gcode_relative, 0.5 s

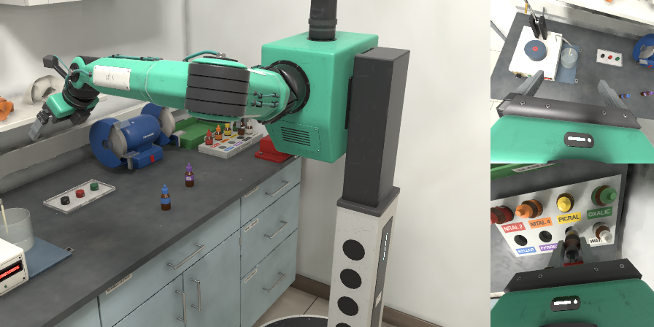R 645 -527 95, 0 0 -100, 1 -100 0, 31. L 473 555 427, 71 -1 -71, 0 -100 1, 110. Base. Camera -520 1298 832, 49 -78 -39, -85 -53 1

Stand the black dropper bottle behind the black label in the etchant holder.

T1 G91 G1 X1.2 Y2.2 Z-24.3 A0.0 B0.0 C0.0 S22.7
